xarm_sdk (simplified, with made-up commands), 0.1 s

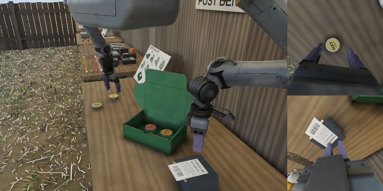R 180 -159 143, 0 -1 -100, 87 50 -1, 22. L 321 627 74, 20 7 -98, 30 -95 0, 80. Base. Camera -356 -536 611, 57 72 -40, 78 -63 -2
right.set_servo_cartesian([180.3, -159.2, 143.3, -179.7, 0.4, 119.9])
right.set_gripper_position(196)
left.set_servo_cartesian([321.5, 627.2, 74.0, -179.8, -12.4, 17.3])
left.set_gripper_position(720)
base.move(0.0, 0.0, 0.0)

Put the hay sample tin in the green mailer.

right.set_servo_cartesian([180.5, -159.4, 143.2, -179.7, 0.4, 119.9])
left.set_servo_cartesian([325.8, 635.0, 73.0, -179.6, -12.2, 17.3])
base.move(-0.2, 0.1, 0.0)
